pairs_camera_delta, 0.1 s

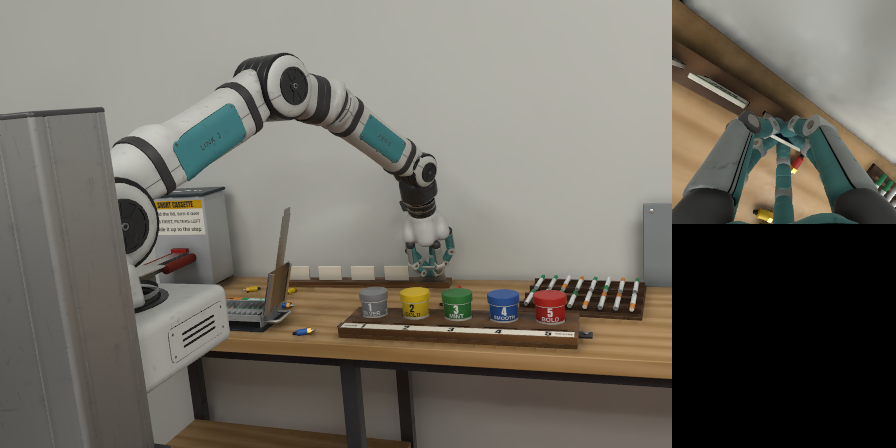R 212 97 1474, 21 83 52, 80 15 -58, 10, tips 0 -13 145, 7 -3 142, 8 9 144, -9 11 145, -14 -3 145. Base. Camera 427, -9 -98 -18

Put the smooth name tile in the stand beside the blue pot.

position x=-2 y=+0 z=-4 rotation rx=+0.0 ry=-0.1 rz=+0.0 grip=-10 thumb thumb_x=+0 thumb_y=+6 thumb_z=-3 index index_x=-6 index_y=+3 index_z=-4 middle middle_x=-7 middle_y=-7 middle_z=-5 ring ring_x=+8 ring_y=-8 ring_z=-6 little little_x=+11 little_y=+2 little_z=-6 | base forward=+0 left=+0 turn_left=+0.0
